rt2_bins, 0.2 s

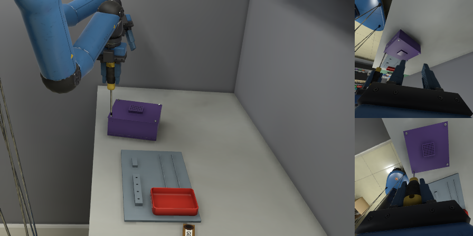R 432 109 213, 11 9 -99, 82 -57 4, 31. L 588 329 247, 11 -59 -80, 99 7 9, 44. Base. Camera -185 -1236 735, 51 76 -40, 85 -51 11

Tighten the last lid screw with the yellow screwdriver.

0 128 128 128 128 128 128 255 128 128 128 128 128 128 135 128 128 128
